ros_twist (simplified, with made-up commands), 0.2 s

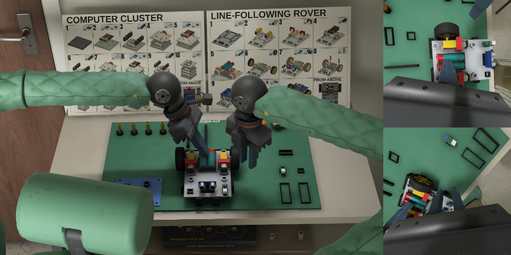R 626 -193 97, 0 0 -100, -57 -82 0, 22. L 674 -68 74, -3 -47 -88, -100 7 0, 0. Camera -556 -355 1190, 75 19 -64, 21 -98 -4

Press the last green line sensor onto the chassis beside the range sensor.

right_twist: {linear: {x: 0.111, y: -0.154, z: -0.016}, angular: {x: 0.03, y: -0.03, z: 1.44}}
right_gripper: {position: 0.022}
left_twist: {linear: {x: 0.000, y: 0.000, z: 0.000}, angular: {x: 0.00, y: 0.00, z: 0.00}}
left_gripper: {position: 0.000}
